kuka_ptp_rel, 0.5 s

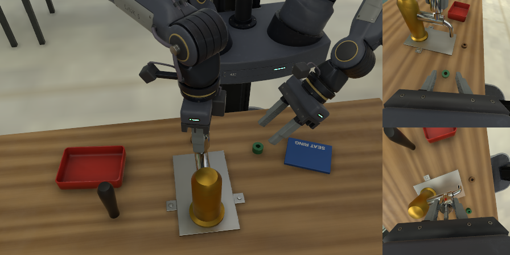R joints 32 44 59 84 -56 84 -39, 519 -234 137, 0 0 -100, -95 31 0, 35. L joints -7 45 13 105 34 24 81, 461 -68 63, 8 -69 -72, -99 -11 0, 47. Torso joints 456. Camera 973 -305 658, -68 8 -73, 16 99 -4

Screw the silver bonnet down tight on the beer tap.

R: PTP_REL {A1 -4.53, A2 -4.11, A3 -9.67, A4 0.02, A5 6.52, A6 -4.71, A7 55.99}
R: GRIP(25.0)
L: PTP_REL {A1 0.01, A2 0.04, A3 -0.01, A4 -0.05, A5 -0.01, A6 0.02, A7 0.00}
